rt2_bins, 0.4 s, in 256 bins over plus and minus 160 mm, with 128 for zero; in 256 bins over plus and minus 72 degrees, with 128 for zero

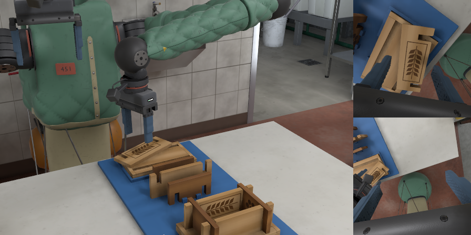R 720 -123 336, 0 0 -100, 0 -100 0, 110. L 661 77 94, 3 2 -100, -90 -43 -4, 70. Camera 1665 -175 597, -86 31 -41, 34 94 0

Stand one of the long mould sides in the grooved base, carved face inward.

0 127 128 128 128 128 128 0 131 119 121 127 129 135 60
